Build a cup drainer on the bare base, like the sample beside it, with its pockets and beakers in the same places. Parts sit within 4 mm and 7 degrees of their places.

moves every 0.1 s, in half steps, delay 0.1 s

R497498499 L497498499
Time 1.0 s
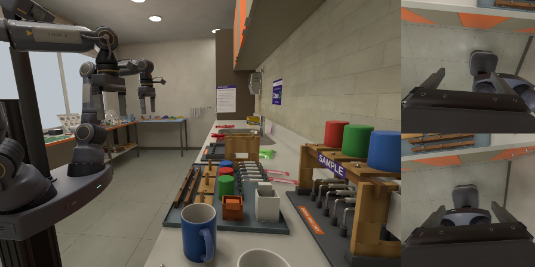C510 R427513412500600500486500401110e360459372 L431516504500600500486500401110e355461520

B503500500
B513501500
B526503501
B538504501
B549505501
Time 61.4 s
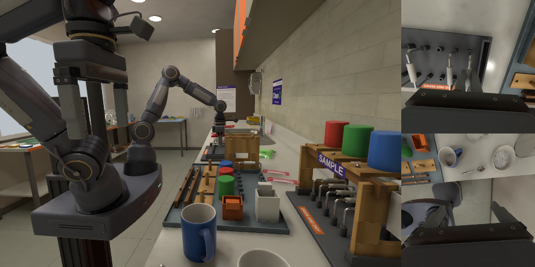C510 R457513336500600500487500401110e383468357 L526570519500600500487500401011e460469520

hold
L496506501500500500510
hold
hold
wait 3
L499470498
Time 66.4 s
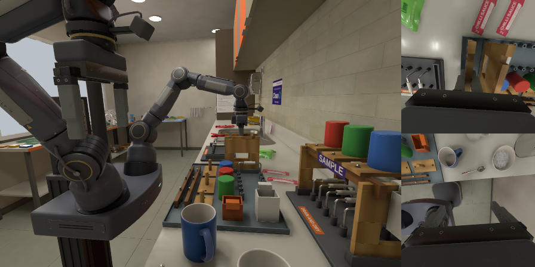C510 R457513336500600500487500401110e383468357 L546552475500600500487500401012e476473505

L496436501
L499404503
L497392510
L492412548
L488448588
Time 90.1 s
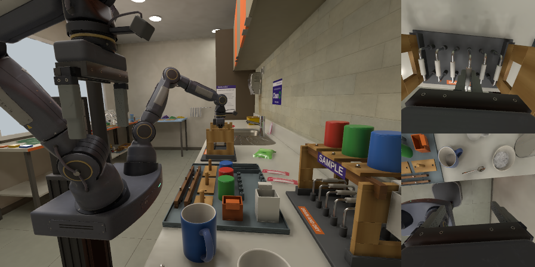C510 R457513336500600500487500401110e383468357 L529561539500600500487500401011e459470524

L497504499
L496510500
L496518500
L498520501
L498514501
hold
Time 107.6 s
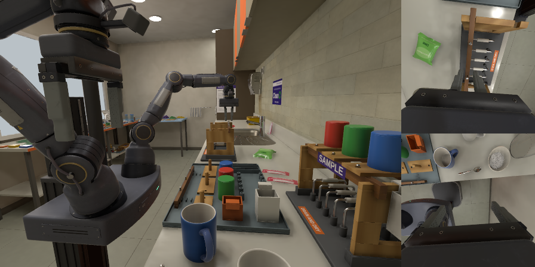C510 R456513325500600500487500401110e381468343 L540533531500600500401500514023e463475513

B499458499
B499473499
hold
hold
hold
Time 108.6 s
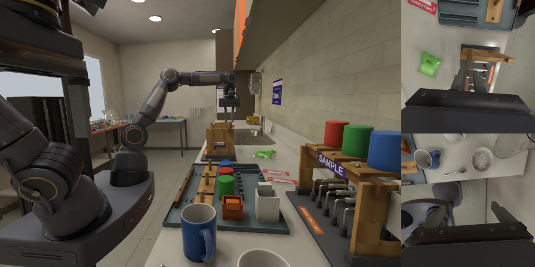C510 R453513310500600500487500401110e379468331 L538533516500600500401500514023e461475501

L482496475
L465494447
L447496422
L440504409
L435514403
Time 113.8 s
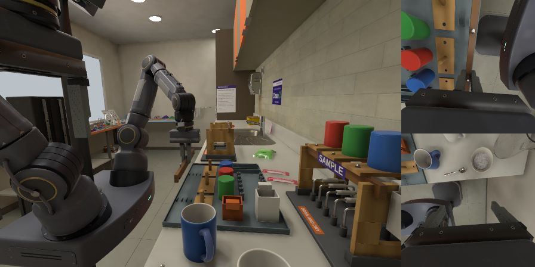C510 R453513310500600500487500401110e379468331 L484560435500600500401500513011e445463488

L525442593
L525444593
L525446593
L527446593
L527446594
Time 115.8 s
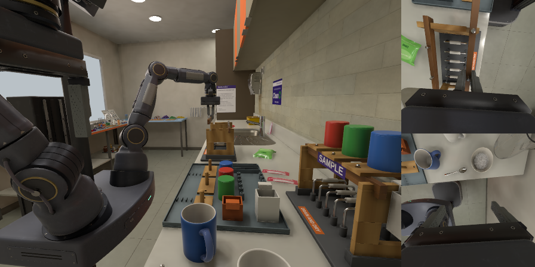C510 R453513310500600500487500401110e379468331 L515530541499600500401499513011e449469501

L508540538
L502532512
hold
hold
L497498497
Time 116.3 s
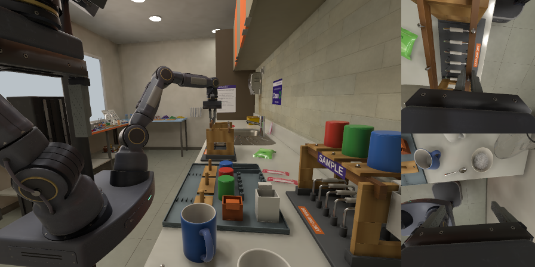C510 R453513310500600500487500401110e379468331 L517536546499600500401499513011e452472503

hold
hold
L494500502
L493504503500502500500
L493508503
L497508499
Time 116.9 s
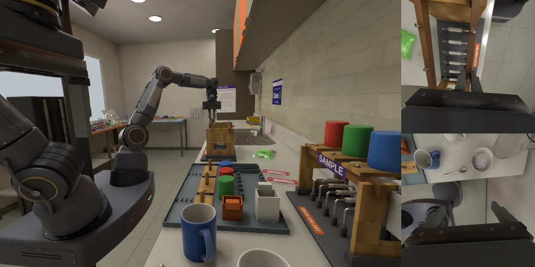C510 R453513310500600500487500401110e379468331 L516537547499600500401499514011e452472503

L499504498
L504502499
hold
L506502498
L506504498
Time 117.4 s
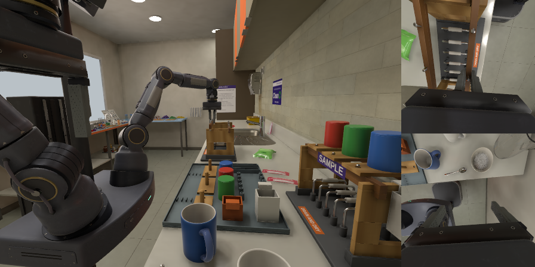C510 R453513310500600500487500401110e379468331 L517538546499600500401499514011e452472504

hold
L497504499
L496508500
L496506500
hold
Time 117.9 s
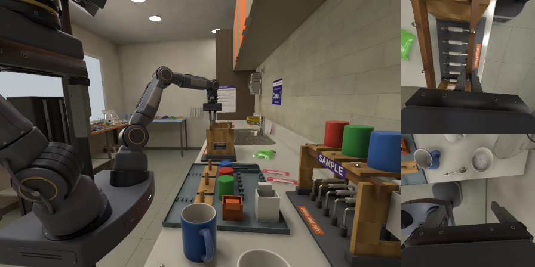C510 R453513310500600500487500401110e379468331 L517540546499600500401499514011e452472504

hold
hold
hold
L497498499
L495498498
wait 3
L498502501
L497506499
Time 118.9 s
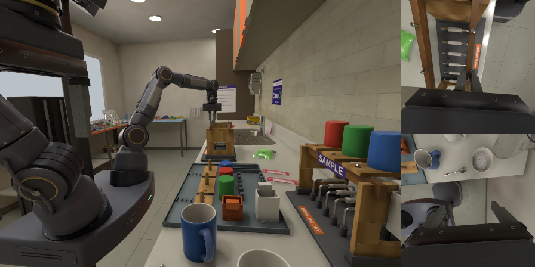C510 R453513310500600500487500401110e379468331 L517540546499600500401499513011e452472504

L495506493
L495502487
L494500485
L495500487
L496500491
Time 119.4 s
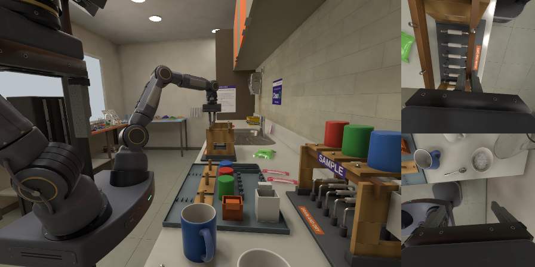C510 R453513310500600500487500401110e379468331 L516541544500600500401500514011e451471503

L496502491
L496502495
L497502499
L498504507
L499506513
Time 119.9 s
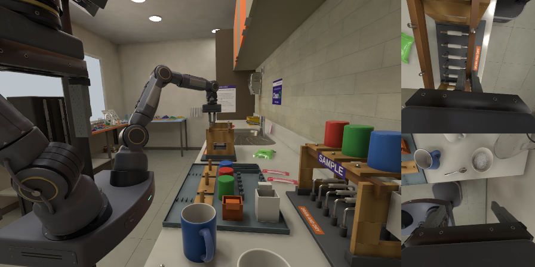C510 R453513310500600500487500401110e379468331 L516542544499600500401499514011e451471503

L499504513
hold
L496498501
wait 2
L498502501
L498504501500500500512
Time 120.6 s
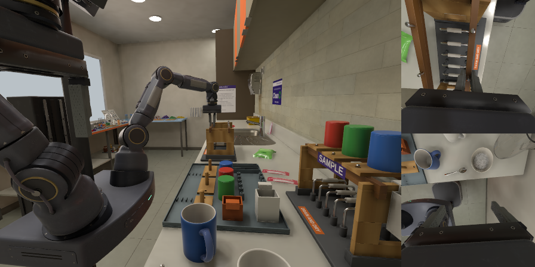C510 R453513310500600500487500401110e379468330 L517543546499600500401500514011e452472504

hold
L497500499
hold
hold
hold
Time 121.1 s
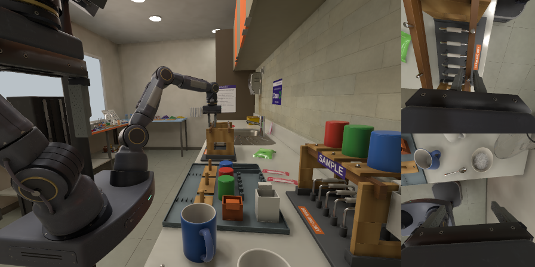C510 R453513310500600500487500401110e379468331 L516543546499600500401499514023e452472504

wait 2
L497470499
L497438499500500500540
L498408494502500499540
L500402483500500500540
L507438446500500500540
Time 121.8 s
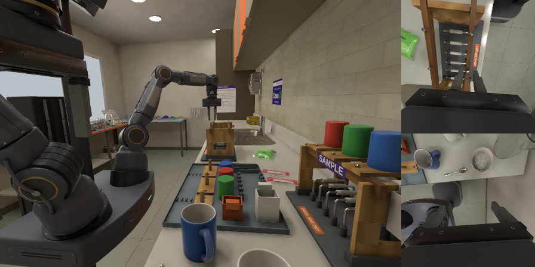C510 R453513310500600500487500401110e379468331 L516527544499600500401499514031e451471502

L515486409500500500540
L517514387500500500529
L517518382
L517518387
L517518387
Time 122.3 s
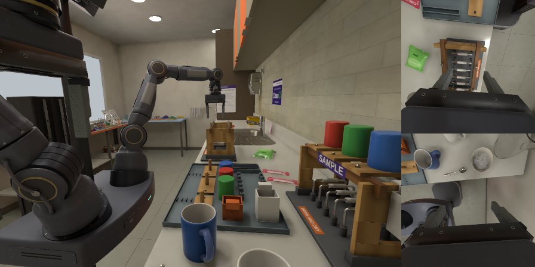C510 R453513310500600500487500401110e379468331 L521528518499600501401499513074e446466496

L516520385
L516518389
L517518387
L517518387
L518520389
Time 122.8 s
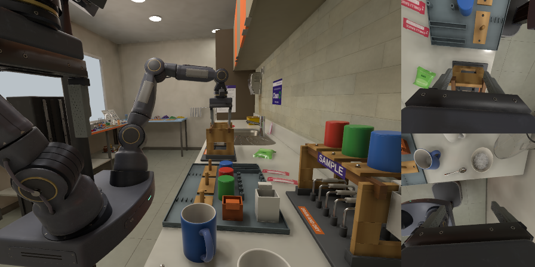C510 R453513310500600500487500401110e379468331 L525533491499600501401499514074e447465493

L519520386e532508490
L517520387
L516518389
L516518385
L517518387
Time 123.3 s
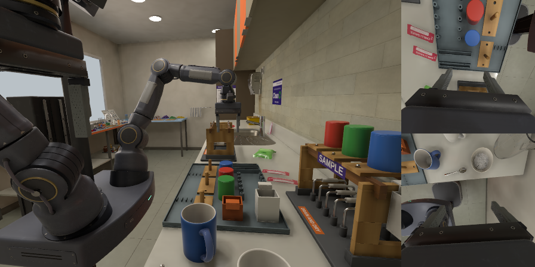C510 R453513310500600500487500401110e379468331 L530539459499600500401499513074e458467487

L517518387
L518518389
L516518389
L516520389
L518518389
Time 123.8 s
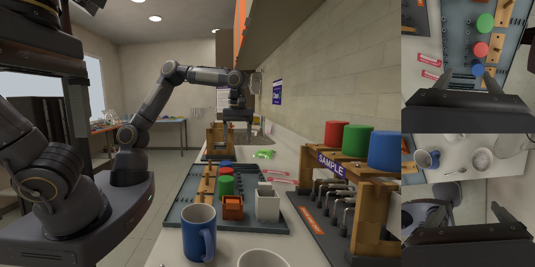C510 R453513310500600500487500401110e379468331 L534544429499600500401499513074e472472474

L518518389
L517520387
L516520389
L516518389
L516518391
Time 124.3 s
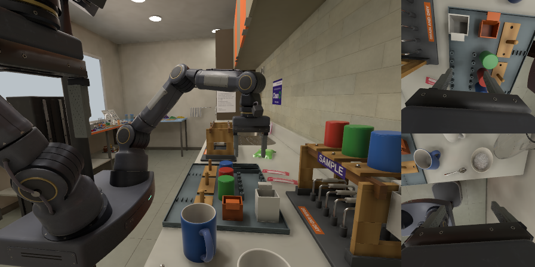C510 R453513310500600500487500401110e379468331 L539549400499600501401499513074e484481454

L518518389
L516522396
L512532418
L508538452
L503526480
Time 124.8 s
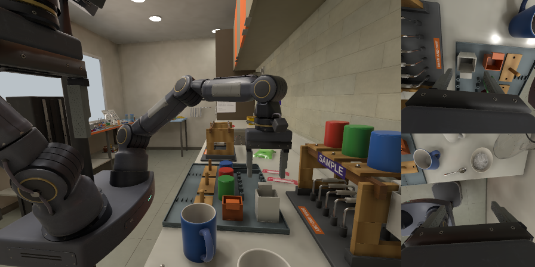C510 R453513310500600500487500401110e379468330 L543557376499600501401499514074e489495433

hold
hold
hold
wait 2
L500500504
hold
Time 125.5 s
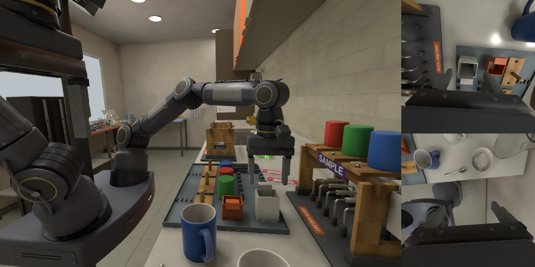C510 R453513310500600500487500401110e379468330 L543558376500600500401499514074e489495433

hold
hold
L497514503
L497530503
L499546503500498500500
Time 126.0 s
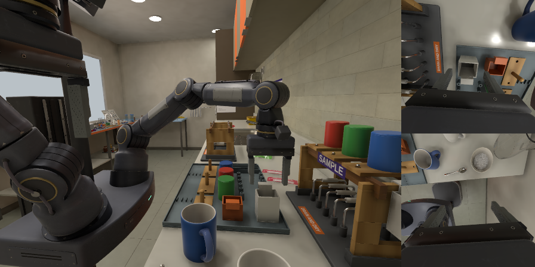C510 R453513310500600500487500401110e379468330 L543560376500600500401500514074e490496433

L499550503
L499548503
L499538503
L499522503
hold
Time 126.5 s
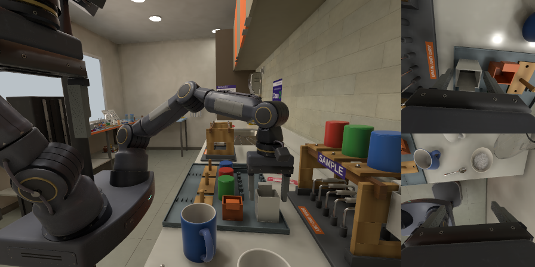C510 R453513310500600500487500401110e379468330 L543571376499600500401499513074e491498433

hold
L496498501500500500478
hold
hold
L499498503
hold
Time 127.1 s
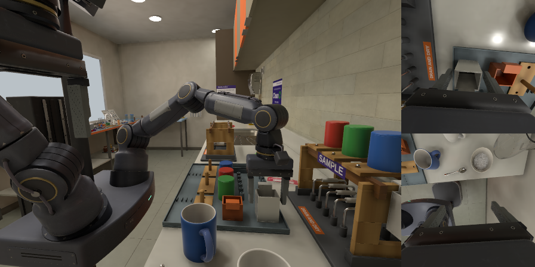C510 R453513310500600500487500401110e379468330 L543572376499600501401499513072e491499433

hold
hold
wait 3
L499470503
L499438503
L497406503
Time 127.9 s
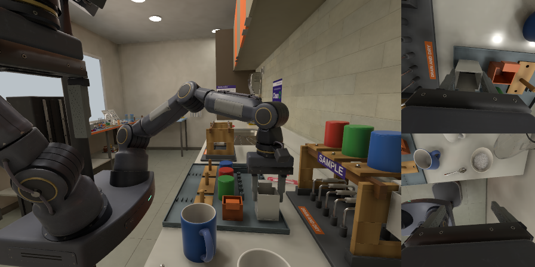C510 R453513310500600500487500401110e379468330 L543566376499600500401499513056e490497433

L495396510
L490418547
L483454586
L479476615
L477484615e477448603
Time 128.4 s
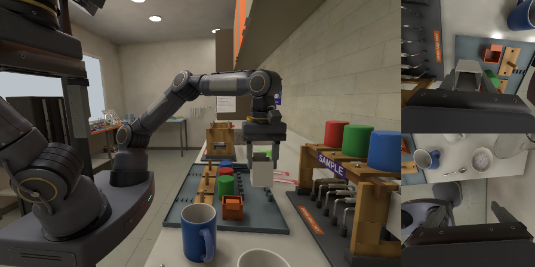C510 R453513310500600500487500401110e379468330 L541550387500600500401500513056e487488441

L478484617e471456599
L477486615
L477486614
L479486613
L478484617
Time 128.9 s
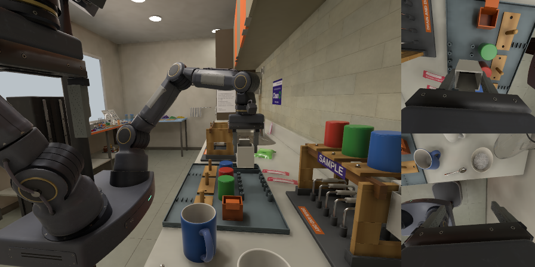C510 R453513310500600500487500401110e379468331 L535546420500600500401500513056e476474469

L479486615
L477486615
L477486614500502500500
L477486615
L479486613
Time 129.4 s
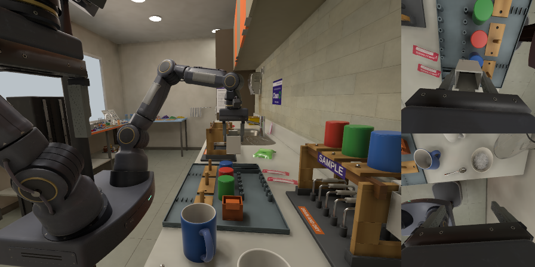C510 R453513310500600500487500401110e379468331 L530543449500600500401500514056e462468484

L479486615
L479484615
L477486614
L476486612
L478486611
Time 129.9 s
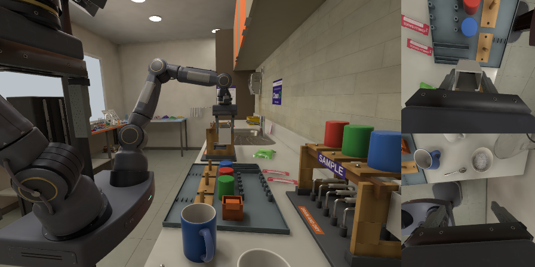C510 R453513310500600500487500401110e379468331 L526540476500600500401500514056e452466491

L480488610
L483506584
L487524556
L494522524
L498508507
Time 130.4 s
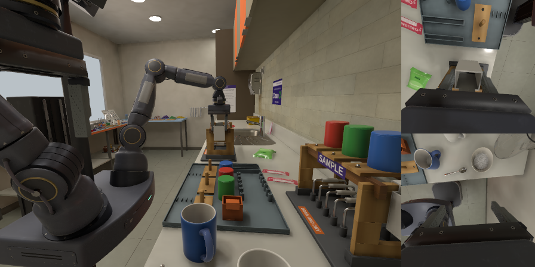C510 R453513310500600500487500401110e379468331 L522542498500600500401500514056e446465494

hold
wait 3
L499498496
hold
hold
hold
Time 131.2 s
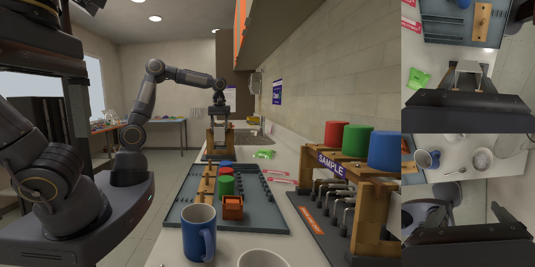C510 R453513310500600500487500401110e379468331 L523542498500600500401500514056e447465494

L499506509
L500512517500498500500
L501514519
L502512516
L501514508
L499518503
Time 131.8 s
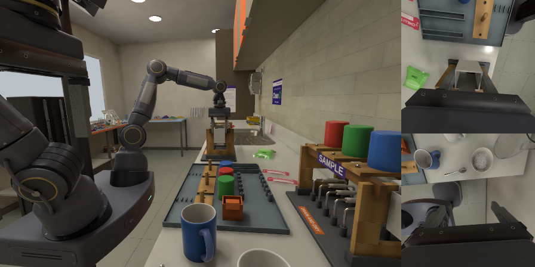C510 R453513310500600500487500401110e379468331 L523545501499600500401499513056e448466495

hold
L498504501
hold
hold
L497506499
L497514499500500500516
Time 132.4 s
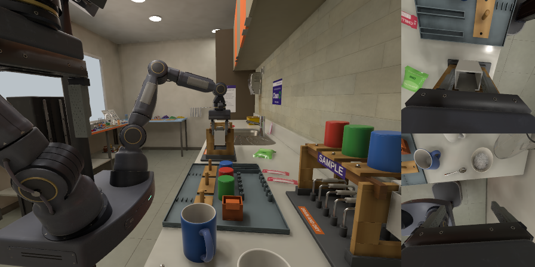C510 R453513310500600500487500401110e379468331 L523548501500600500401500513056e449467495

L497512499
L497504499
hold
hold
hold
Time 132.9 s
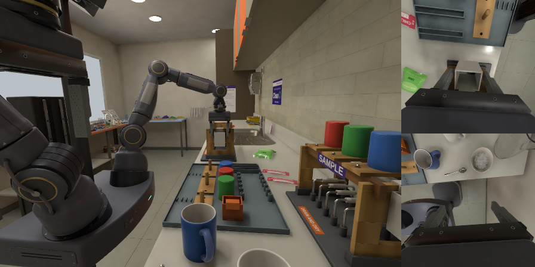C510 R453513310500600500487500401110e379468331 L523550501499600500401499513072e449467495

hold
hold
L498470501
L498436501
L498406501
L497400493
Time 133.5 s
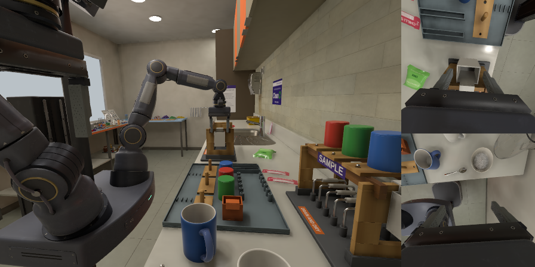C510 R453513310500600500487500401110e379468331 L523539501499600500401499513072e447466495

L497428458
L497474420
L497508396
L497522390
L495528391
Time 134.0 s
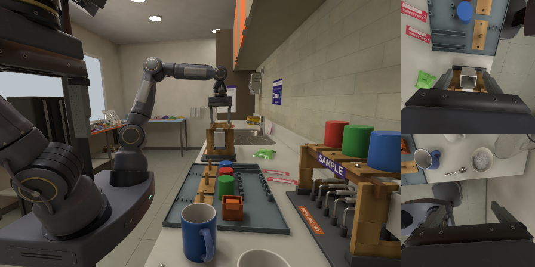C510 R453513310500600500487500401110e379468331 L523532484499600500401499513072e445464492

L496530388
L495532386
L495530386
L496528388
L496528388
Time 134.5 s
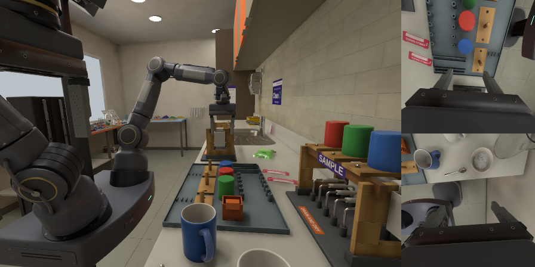C510 R453513310500600500487500401110e379468331 L522540452499600500401499513072e454465487

L495530391
L495530391
L496528388
L497528390
L496530388
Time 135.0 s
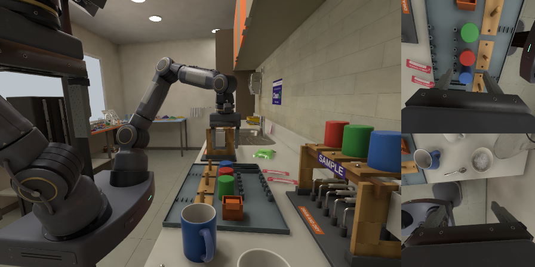C510 R453513310500600500487500401110e379468331 L521547426499600500401499513072e464468478

L495530391
L496528388
L496528388
L495528391
L494532395
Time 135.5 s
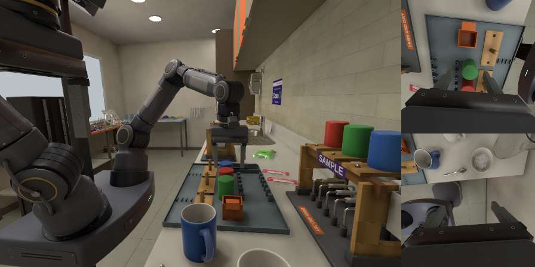C510 R453513310500600500487500401110e379468331 L520556394499600501401499513072e478475456

L497540420
L499544451
L499530481
hold
hold
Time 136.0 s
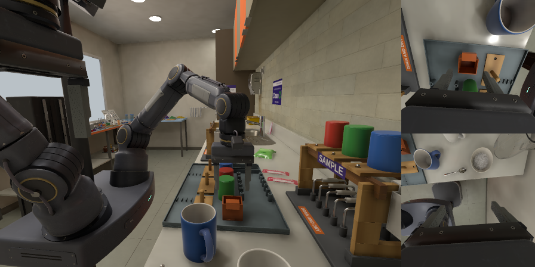C510 R453513310500600500487500401110e379468331 L520564381499600500401499513072e482481445

hold
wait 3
L498498505
hold
hold
hold
